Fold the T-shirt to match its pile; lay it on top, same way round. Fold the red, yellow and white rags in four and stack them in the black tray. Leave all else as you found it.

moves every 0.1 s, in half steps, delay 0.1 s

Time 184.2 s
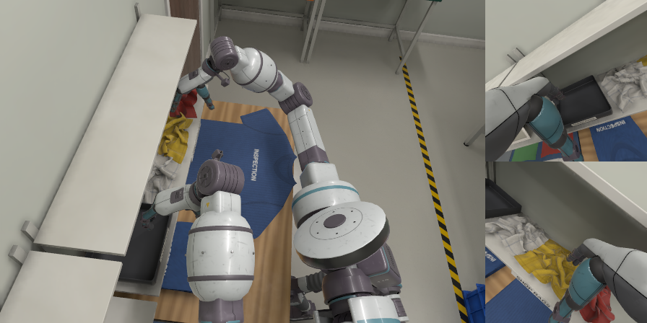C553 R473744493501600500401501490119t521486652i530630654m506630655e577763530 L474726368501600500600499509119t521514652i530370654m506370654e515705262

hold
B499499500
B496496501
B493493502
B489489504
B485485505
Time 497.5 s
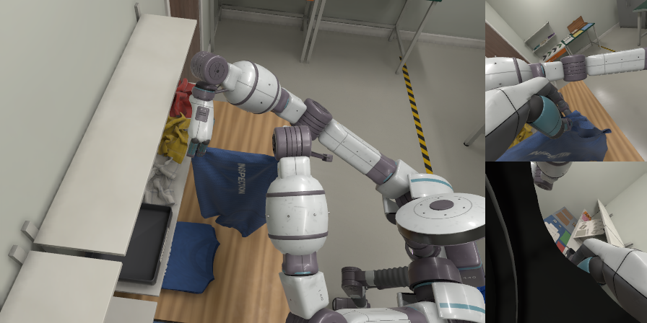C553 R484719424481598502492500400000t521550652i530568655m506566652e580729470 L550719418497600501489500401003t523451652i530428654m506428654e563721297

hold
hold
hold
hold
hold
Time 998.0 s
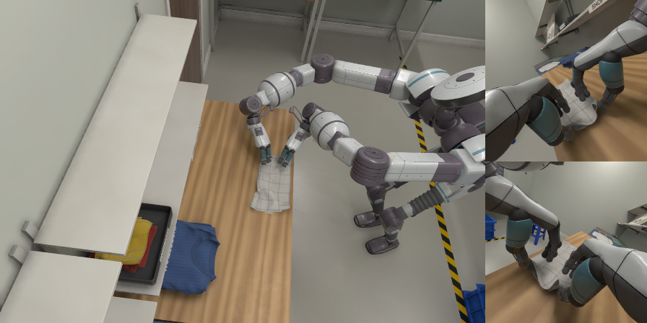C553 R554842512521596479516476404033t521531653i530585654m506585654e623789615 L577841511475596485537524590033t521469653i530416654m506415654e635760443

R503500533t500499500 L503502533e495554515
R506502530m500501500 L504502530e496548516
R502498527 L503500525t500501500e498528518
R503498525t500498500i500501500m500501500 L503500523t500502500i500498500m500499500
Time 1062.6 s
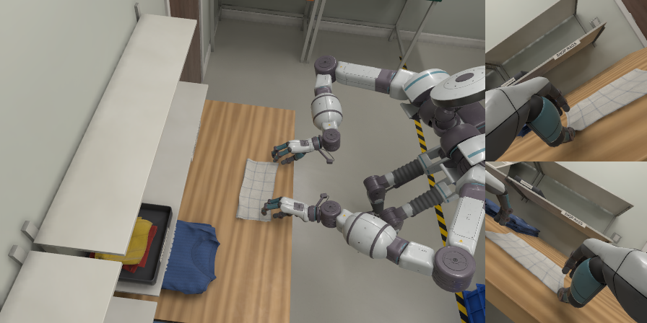C553 R573840505441581494419441492036t521530653i530586654m506586654e633802626 L560839436442581510580559487040t522472653i530412654m506412654e694772354

R515490497500500498500t500496500i500504500m500504500 L527492498t500503500i500498500m500498500
R510482494501500496500t500498500i500502500m500501500 L526484502499500496500t500502500
R506470493501498494500t500495500i500504500m500504500 L525470506497498493500t500503500i500497500m500497500e504456499
R504460493500496492500t500498500i499501500m500501500 L523458509498496491500t500502500m500499500e502442500
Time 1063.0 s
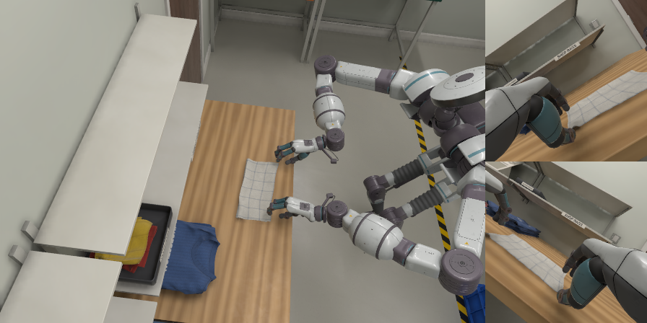C553 R576838505442582495419442492042t521527653i530590654m506590654e633801626 L565838436443581510580558487044t521474653i530410654m506410654e697771352

R500454492500494490500t500496500i499504500m500504500 L515454514498494489500t500504500i500496500m500497500e492440508
R494456490503492488500t500499500i500501500m500501500 L509456514499492487500t500502500i500499500m500499500e490440510
R484456490503492488500t500496500i500504500m500504500e493462503 L504456517499490487500t500504500i500497500m500496500e482440516
R478456489503490488500t500498500i500501500m500501500e495460505 L502456519499488487500t500501500i500499500m500498500e479440522
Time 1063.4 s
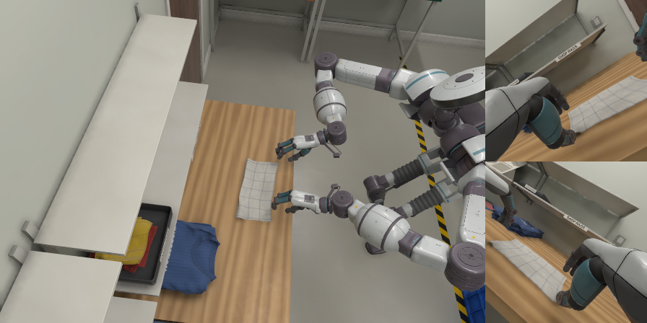C553 R576828502450586493415449487049t521523653i530593654m506593654e630794626 L569828438449586506585551490050t521477653i530407654m506407654e695756354

R468452489501486488500t500495500i500504500m500504500e497460505 L501452523499486487500t500504500i500496500m500496500e472438524
R461456489503486486500t500499500i500501500m500501500e496464507 L503456523499484485500t500501500i500499500m500499500e474440533
R459456491503486488500t501496500i500504500m500504500e496464501 L503456525499484487500t500504500i500496500m500497500e474442535
R461462489500486490500t501499500i500501500m500501500e496468501 L503462523498486489500t500501500i500499500m500499500
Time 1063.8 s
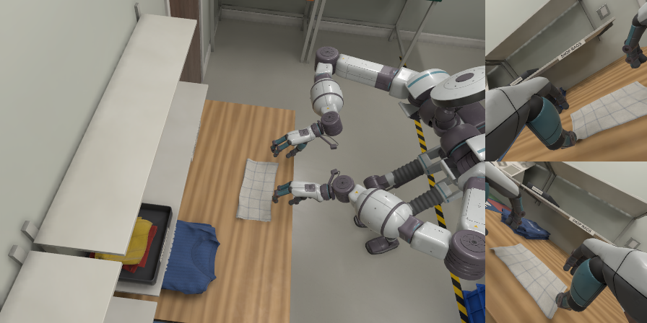C553 R569818500458590491412457478055t521520653i530596654m506596654e629785626 L570818443457590502590543500056t521480653i530404654m506404654e690744360

R467472493500488492500t500497500i500503500m500503500 L502472517498488491500t500503500i500497500m500497500
R477480495501492494500t500498500 L499480512497490493500
R488490497 L499490506
R496496499
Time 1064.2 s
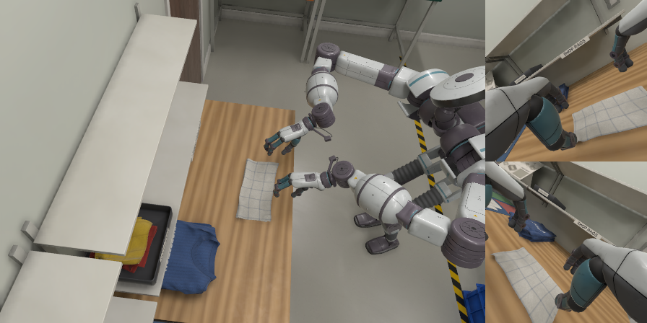C553 R563813498464593489412463471060t521518653i530598654m506599654e628782626 L570813446462592497592538507061t521483653i530401654m505401655e687739364

L500500500
hold
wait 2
R500502500
hold
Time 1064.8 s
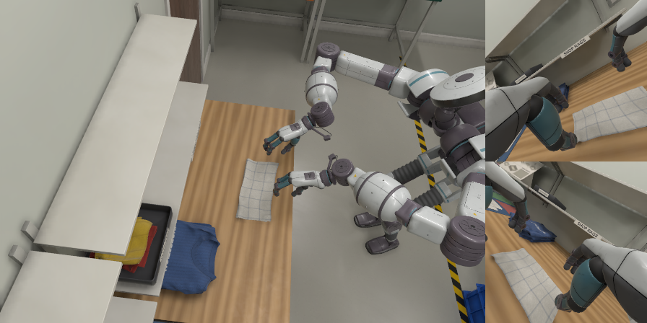C553 R563813498464593489412463471062t521517653i530599654m506599654e628782626 L570813447462593497592538507062t521483653i530401654m505401655e686738364

hold
hold
R494500499498496498500 L500500502500498498500
R487500495498490498500t500499500i500501500m500501500 L499500504503496497500
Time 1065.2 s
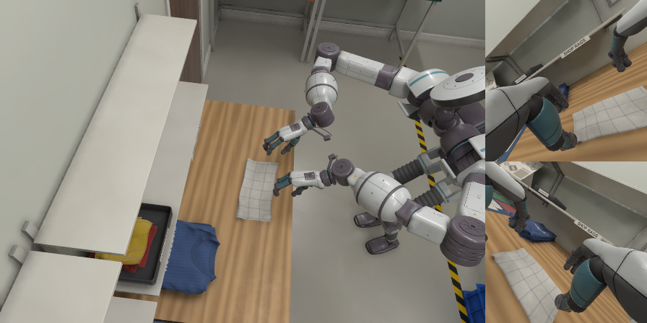C553 R563813498465593488412463470062t521517653i530599654m506599654e628782626 L570813447463593497592537507062t521483653i530401654m505401655e686738365

R479500493499486496500 L498498508503492497500
R473500492499482494500i500501500 L500500510503488495500t501501500i500499500m500499500
R468502489499478494500 L499500512503486495500
R464502486500476492500t500499500i500501500m500501500 L497500514504486493500
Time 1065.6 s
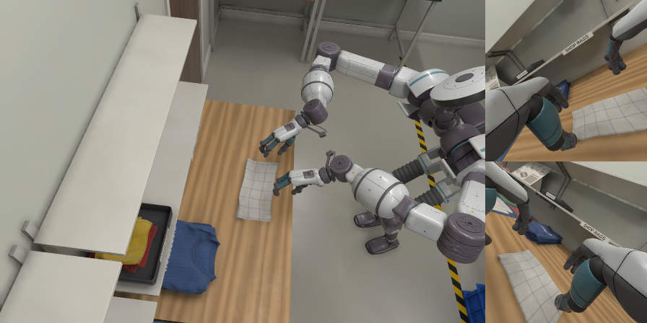C553 R558813496470594485415466461063t521516653i530600654m506600654e629781626 L570813448466594497593534514063t521483653i530401654m505400655e684737366

R462502485500476492500e494484492 L495502513504484493500t500501500i499499500e473486527
R464500486500474492500t500499500i500501500m500501500 L497502514505482495500t500502500m500499500
R467500484499474494500t500499500i500501500 L497502514505482495500i500499500
R467502484499474494500t500499500i500501500m500501500 L495502515503484495500i500499500m500499500
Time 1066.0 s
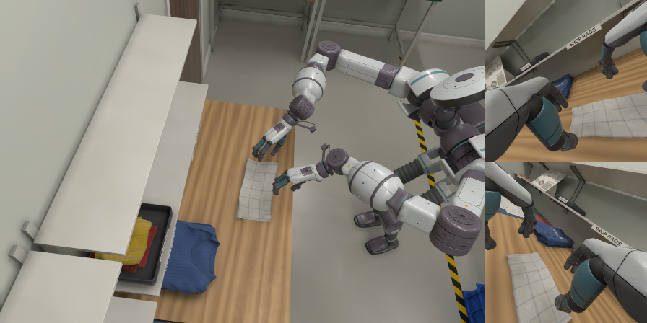C553 R551813492479596481422471445065t521516653i530600654m506601654e627778625 L570813451470595497592529527065t521485653i530400654m505399654e679735371

R469504485502474492500t500499500i500501500 L493502515503482495500
R471504483502474492500t500499500i500501500m500501500 L495504515505482495500t500501500i500499500m500499500
R473504482499474494500t500499500 L495504513505482495500e475496527
R473504484499476494500 L495504513505480497500e475492529
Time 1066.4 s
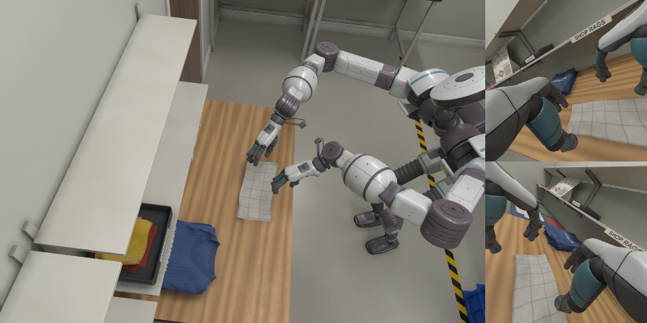C553 R545814488488597478432476430066t521515653i530601654m506602654e624777620 L569814454475597497588524540067t521486653i530399654m505399654e674735376

R475504482501476494500 L493504515504480499500e473498531
R477506483501474494500 L491508514505480497500e473500531
R478512479501474494500 L491512514507478497500
R476514478503474495500 L488512516506476499500
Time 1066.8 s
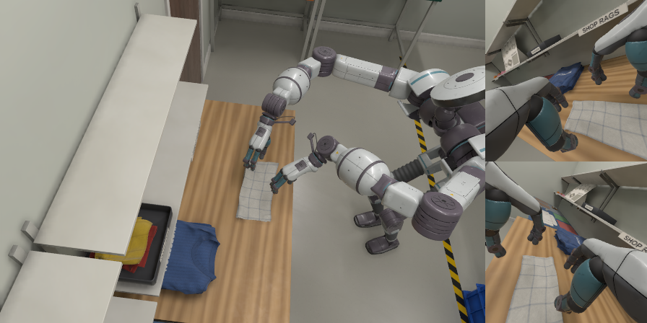C553 R540816484498597478448480417067t521514653i530602654m506602654e619779610 L567816457477597498580520556067t521486653i530399654m505398654e666735384

R478518479505472495500 L486518515505476497500
R481520477503472495500 L484522515505476497500
R482524478503474495500 L484522517504474499500
R482524478505474495500e480506434 L484524517506474499500e468514540
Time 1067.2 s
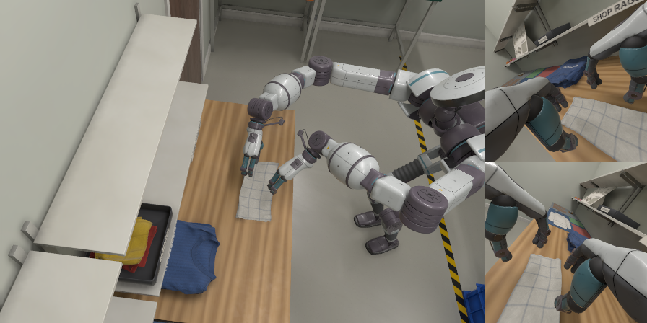C553 R536820479506598481466484407067t521514653i530602654m506602654e615783596 L564820461479598498568516571067t521486653i530399654m505398654e659739391

R484526480505474495500 L484526515506476499500
R486526480505476495500 L485526513504478499500
R488528481507478497500 L485526511505478497500
R490528481507478497500 L485526511506480499500
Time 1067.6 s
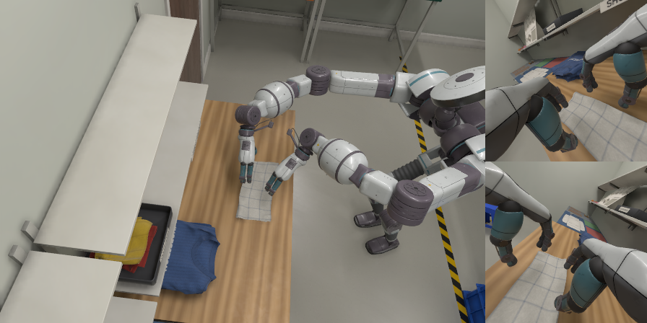C553 R533825475512598485481487403067t521514653i530602654m506602654e612784585 L561825464481598499557512581067t521486653i530399654m505398654e654742397

R491528486505480497500 L490528510506482499500
R495530487505482497500 L490528510504482501500e482518527
R494530488505482497500 L490530510504482501500
R494532488507482497500 L492532510504484499500
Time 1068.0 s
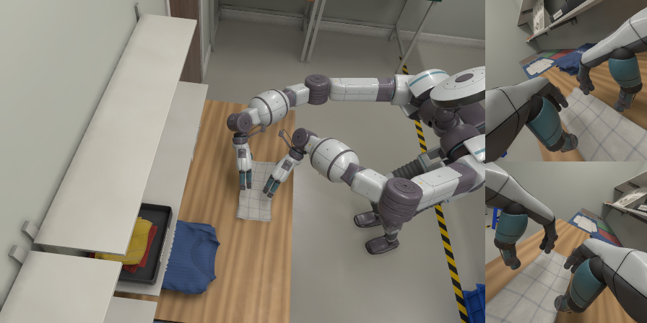C553 R532833472517598491498491400067t521514653i530602654m506602654e610786568 L558832466481598500543508590067t521486653i530399654m505398654e649748404

R494530488506486499500 L490530506504486501500
R498528491504488499500e501494451 L493526505504488501500
R499520496504492499500 L495522503502492500500
R498512498504496501500 L497514503502494500500
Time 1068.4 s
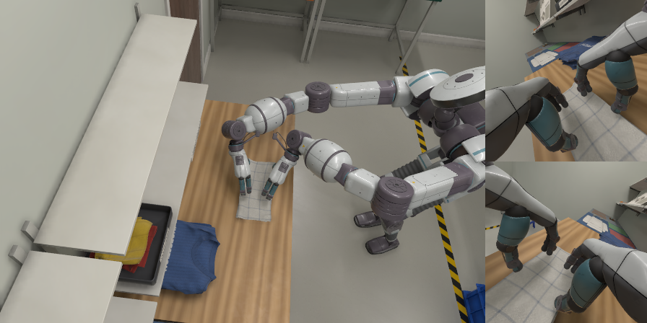C553 R531838471518598495507494400067t521514653i530602654m506602654e610785557 L556838467481598501535506594067t521486653i530399654m505398654e646753408

R500508498502498500500
hold
L500500500
hold
hold
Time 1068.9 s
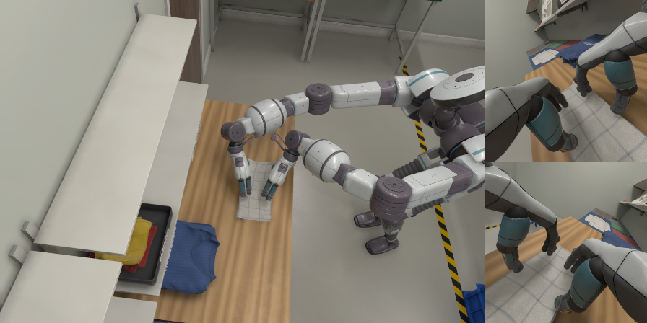C553 R531839470518598496508495400067t521514653i530602654m506602654e610786555 L556839467481598501533505594067t521486653i530399654m505398654e646754408

R500504500 L500504500
R500508500 L500508500
R500512500 L498510500
R500514500500500498500 L498512500
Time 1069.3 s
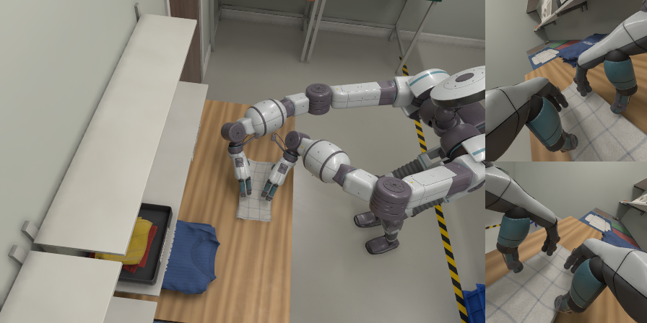C553 R531840470518598496508495400067t521514653i530602654m506602654e610786555 L556840467481598501533505594067t521486653i530399654m505398654e646755408

R500516500 L500516500502500502500
R500514498 L500516500
R500514498502500500500 L500514500e500502500
R500512500 L500512500
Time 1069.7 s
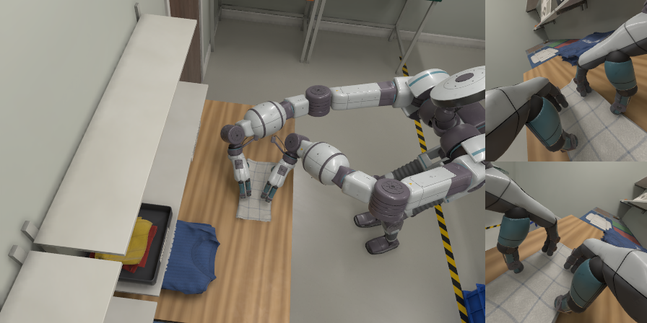C553 R531844470519598497508495400067t521514653i530602654m506602654e610788554 L556843467480598502533505594067t521486653i530399654m505398654e646756408

R500510500 L500510500
R500508500 L500508500
hold
L500504500
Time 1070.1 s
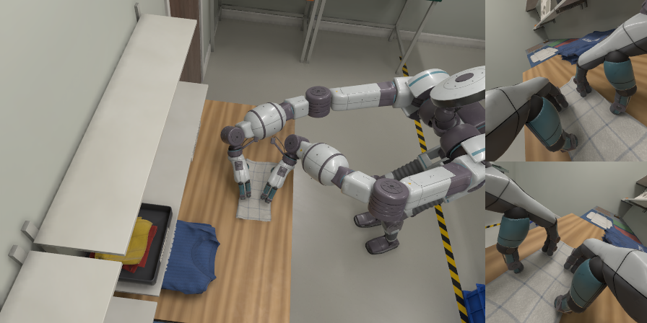C553 R531845470519598497508496400067t521514653i530602654m506602654e610788554 L556845467480598502533505594067t521486653i530399654m505398654e645757408

R500502500 L500502500
hold
hold
hold
L500502500
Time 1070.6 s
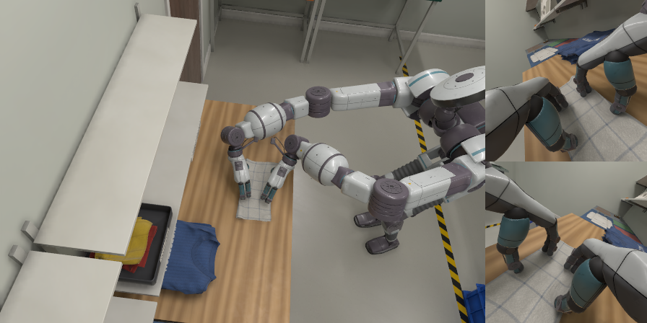C553 R531846470519598497508496400067t521514653i530602654m506602654e610789553 L556845467480598502533505594067t521486653i530399654m505398654e645757408

R500504500
L500502500
Rt500499500
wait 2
R500504500 L498504500
R500506500
L500504500
hold
Rm500501500
hold
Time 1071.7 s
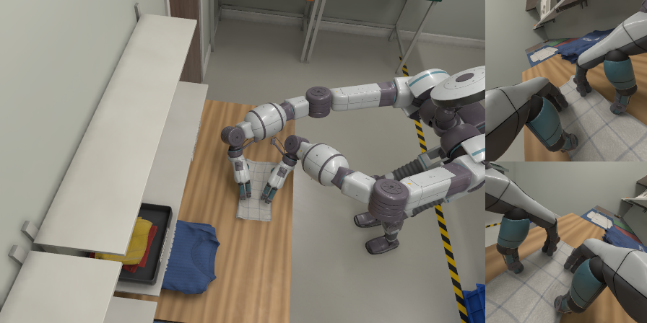C553 R531846470519598498508496400068t521514653i530602654m506602655e610789553 L556846467480598502533504594067t521486653i530399654m505398654e645758408

R500506500
hold
L498506500
Rm501501501
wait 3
L500506500m501499500
R500508500t500502500i500499500m500498500 L500508500t500499500m501500500
Rt500504500i500498500 Lt500496500i500503500m500501500
Rt500508500i500495500m499497499 Lt500492500i500505500m500503500
Rt501510500i500494500m499497499 Lt500492500i500505500
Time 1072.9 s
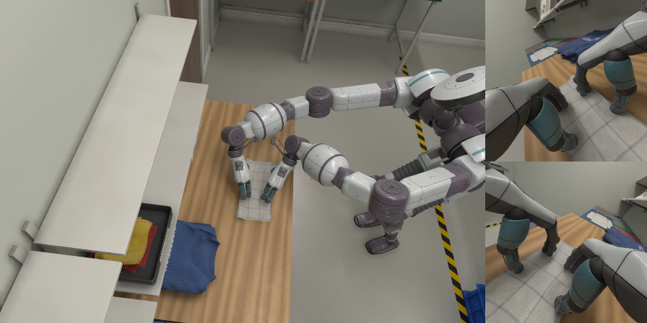C553 R531846470519598498508496400064t521516653i530599654m506601655e610789553 L556846467480598503533504594064t522484653i530401654m506399654e645758408

Rt501510499i500494499m500496499 Lt500491500i500505500m500504500
Rt500509499i500495500m500496500 Lt500491499i500505500m500505499
Ri500496500m500496500
Rt499502500i500498500 Lt499496500i500503500m500504500
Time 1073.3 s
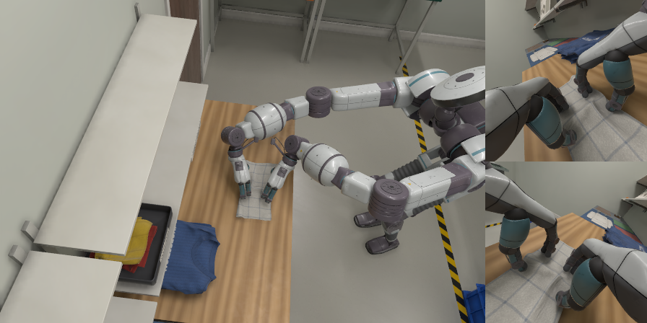C553 R531846470519598498508496400049t522525652i530593654m506597654e610789553 L556846467480598503533504594049t523475653i530407654m506404654e645758408

Rm500497500 L498506500t499499500
Lt499500500
Rt500498501i500501501m500499501 Lt499502500i500499500
Ri500502501m500501501 Lt499503500m500501500
Rt499496501m500499501
Rt499499500i500499500m500497500 Lt499501500i500501500m500503500
Rt500502500i500497500m500499500 Lt499498500m499500500
Rt500507499i500494499m500498499 Lt500493500i500505500m500502500
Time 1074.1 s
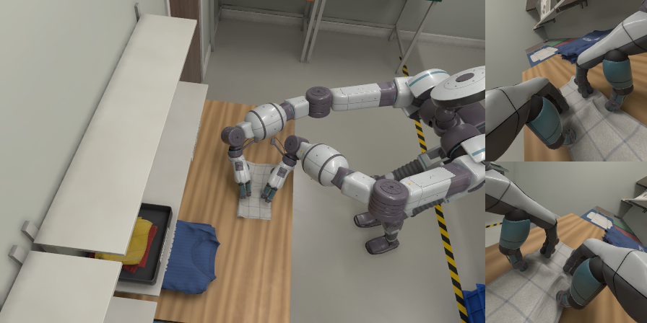C553 R532846470519598497508496400048t522525653i530593655m506594654e610789553 L556846467480598502533505594048t522475653i530408654m506406654e645758408

Rt500509499i500493499m500498500 Lt500488499i500508499m500503500
Rt500512498i500492498m500496499 Lt501482497i500511498m500506499
Li500509498m500507499
Rt500509498i500494499m500495499 Li500506499m500506499
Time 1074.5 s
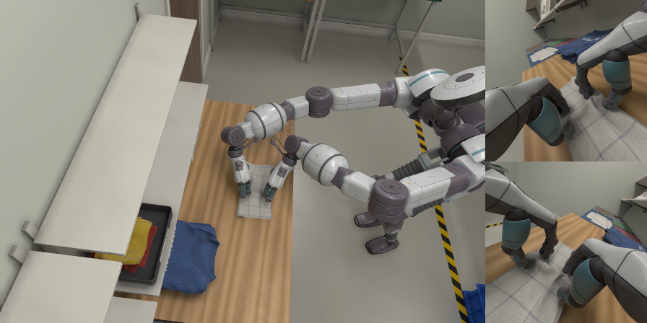C553 R532846470519598497508496400035t522533652i530585654m506592654e610789553 L556846467480598502533505594031t522464652i530416653m506409654e645758408

Rt500504499i500497500m500496500 Lt499500500i500501500m500504500
Rt500505499i500496500m500495500 Lt499503502i500500501m500503501
Rt500503500 Lt499505502i500498501
Rt500505499i500496499m500496500 Lt500501501i500500501m500503501
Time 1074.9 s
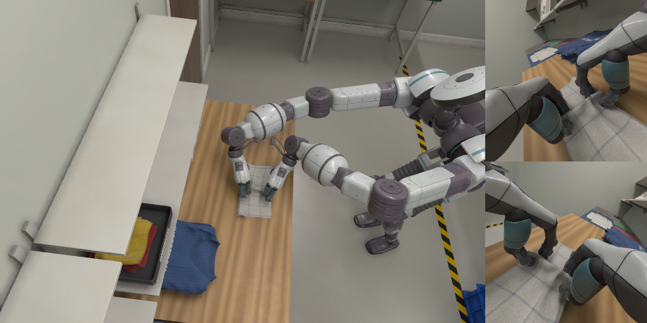C553 R532846470519598497508495400021t522542650i530579653m506587653e610789553 L556846467480598502533505594021t522459651i530420653m506414653e645758409

Rt500503500i500497500m500496500 Lt500501500
Rt500504500i500497500m500496500 Lt500499500i500502500m499503500
Rt500502500
Rt500506499i500496499m500495500 Lt500495499i500504499m499504499
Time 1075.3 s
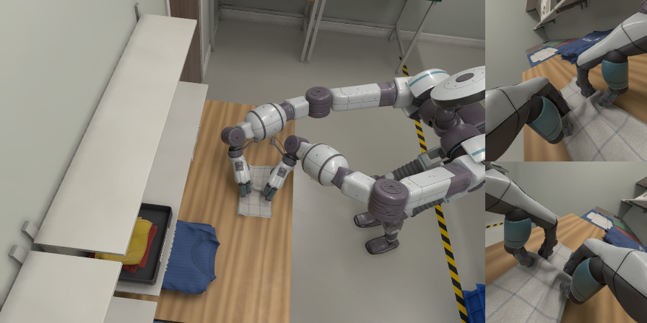C553 R532846470519598497508495400014t522545650i530576653m506584653e610789553 L556846467480598502533505594021t522460651i530421654m506416654e645758409

Rt500503499 Lt500492498i500505499m500505499
Rt501506499i500495499m499495500 Lt501487496i500509497m500506498
Rt500503500 Lt501488497i500508498m500506499
Rt501506498i500495499m499496499 Lt501489497i500508498m500505499
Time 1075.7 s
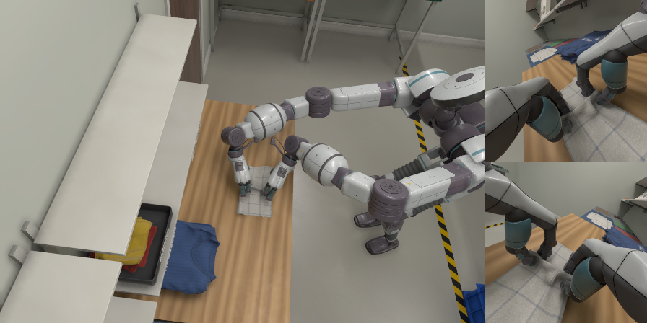C553 R532846470519598497508495400005t523550650i530572652m506579653e610789553 L556846467480598502533505594006t523451649i530427652m506421652e645758409

Rt500506498m500496499 Lt501491497i500508498m500504500
Rt501507498i500494499m500495500 Lt501490496i500509497m500505499
Rm500496500
Rt501511496i500491497m500495499 Lt500489496i499510497m500505499
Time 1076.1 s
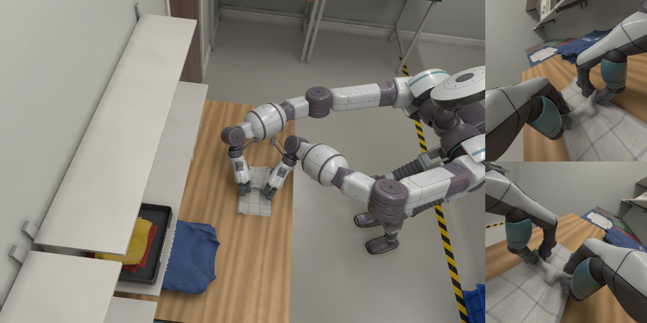C553 R532846470519598497508495400003t523551650i530571652m506577653e610789554 L556846467480598502533505594002t523448649i530428652m506424652e645758409

Rt501513496i499490497m500495499
Rt501514495i499489496m500494498 Li500511497m500505499
Rt501514495 Lt501488496i500512496
Rt501515494i500488495m500494498 Lt501487495m500505499
Ri500488496 Lm500505499
Li500512496
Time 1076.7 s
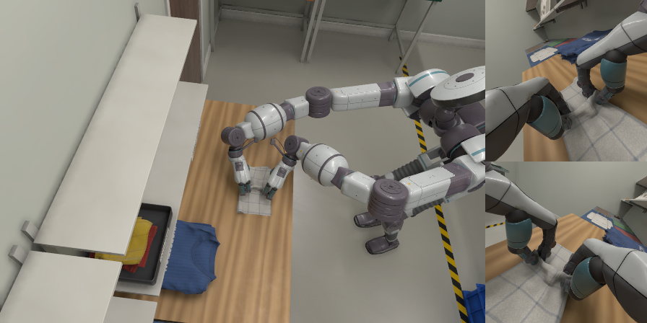C553 R532846470519598497508495400001t523551650i529571653m506574653e610789553 L556846467480598502533505594002t523449650i530428653m506425653e645758409

Lt501486495
Ri500487495 Lm500505498
Rt501516494
Li499513495m500506498
Lt500485494
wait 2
R497502503 L500500500
R497496503 L500496500
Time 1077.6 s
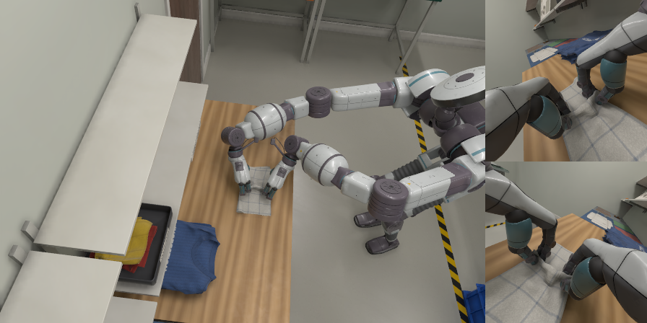C553 R532846470519598497508496400001t523551651i530571653m506574653e610789554 L556846467480598502533505594001t523449650i529428654m506427653e645758408

R498488502m500494498 L500486500
R498480500 L500476500
R500470500 L502468500e505478497
R500466500498500500500 L502466500e504474499
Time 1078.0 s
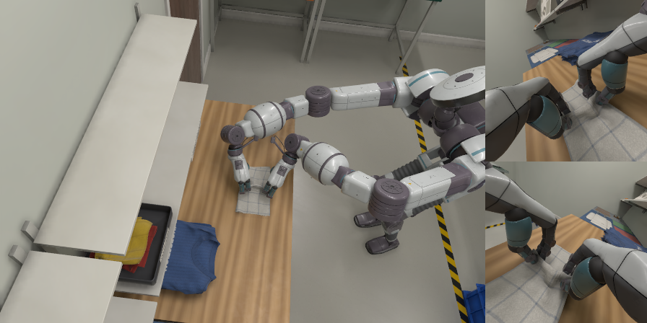C553 R531842470519598497508496400000t523551651i530571653m505572653e610787554 L556842467480598502533505594001t523449650i529428654m506427653e646755408

R500462502 L500462500498502500500
R500462502498502500500 L500460498
R502456502498504500500 L502456498498502500500
R505454503496504501500e495480532 L505452497496504501500
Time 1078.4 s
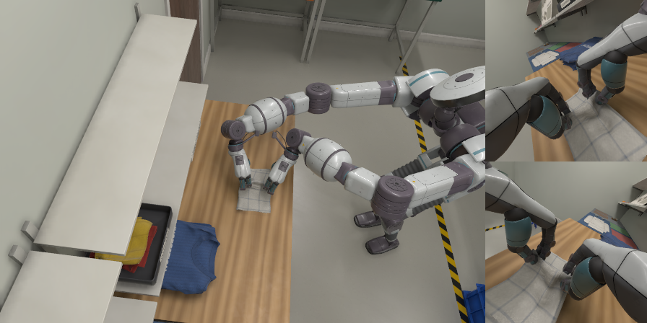C553 R532834470519598496506494400000t523551651i530571653m505572653e610784557 L556833467480598501534506594001t523449650i529428654m506427653e647751407

R507450504496506501500 L507452495496506501500
R507448506496508501500 L509450496496508501500e512462492
R507450504494508501500 L507450495496508501500
R509450506494510501500 L507452495496510501500i500514495
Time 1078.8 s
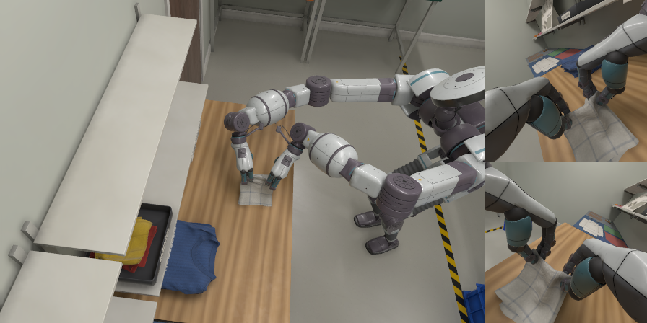C553 R533823471518598491501491400000t523551651i530571653m505572653e609780566 L557822466479598499539509591000t523449650i529428654m506428653e650743405

R509452506494512501500 L510454494496512501500
R509452506496512501500 L510454492496512501500
R511452505496514499500 L510452492496514501500e520466482
R513452507494516499500 L508454492498518502500e526464475
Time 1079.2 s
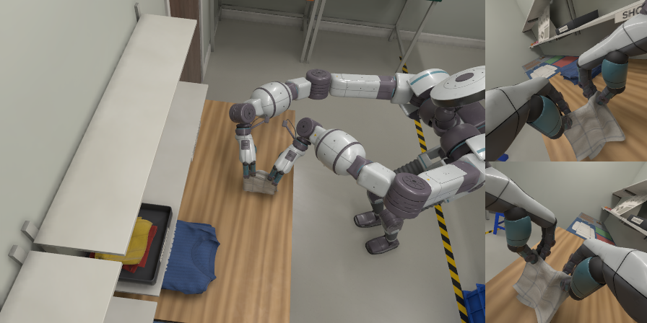C553 R535812471517598487492488401000t523551651i530571653m505572653e610778575 L559812465478597498548513587000t524449650i530428654m506428653e653737401

R514452509494516501500e507482553 L510452490498520502500
R514454509494518501500 L510454490496520501500
R515454507496518501500 L511456488495520503500
R514456509496518501500 L508458490497520503500
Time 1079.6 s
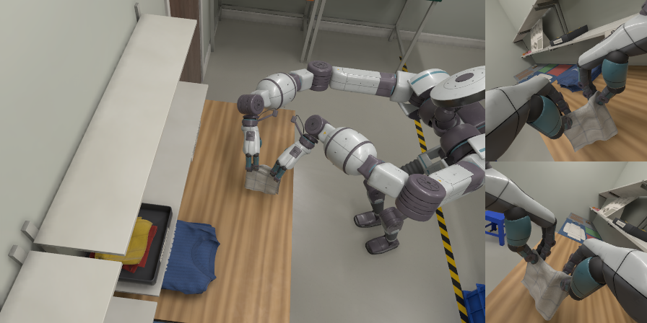C553 R539803473514597482480485403000t523551651i530571654m505572653e611775585 L561802463476597498560516578000t524449650i530428654m506428653e660731395

R515458507494516501500 L508458490498520502500
R515460507494516501500 L508460490498518502500e529480472
R512462509494516501500 L507462489497518503500e531480470
R515462507493516503500i499486495 L508464492497518503500e528484474
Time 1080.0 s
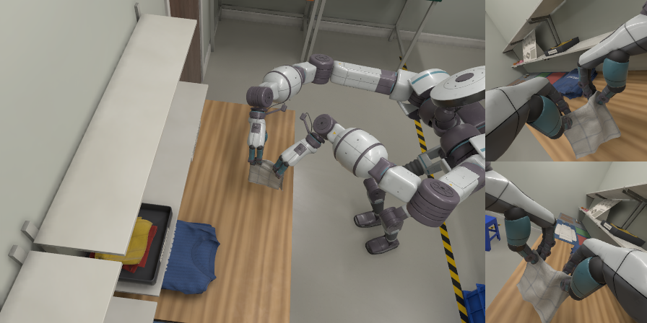C553 R542794474511597476468481407000t522551651i530571654m505572653e613772594 L563793461474596499570519569000t524449650i530428654m506428653e666727389

R517464508495516503500 L508466490497518503500e529490470
R517464508495516503500t502517494 L508466490497518503500e529490472
R515466505495518503500e514476536 L508466490497518505500e531490470
R515468507495518503500e514476536 L506468491497518505500e527496473
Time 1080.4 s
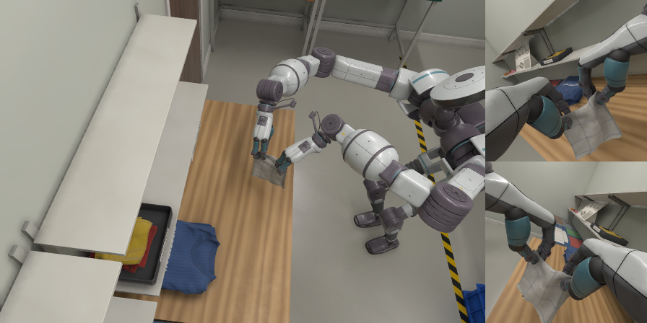C553 R545787475506596472457477413000t522551651i530572654m505572653e616768602 L564786459471596501578523558000t524449650i530428654m506428653e672725383

R517464508493516503500t502517493m501494498e513478532 L506466491497518503500e523512468
R517466508495516503500i499485494 L506466491497518503500e520526464
R515464505495516503500 L505466489497518505500e522522466
R515464505495516505500 L505466489499518506500e527506471
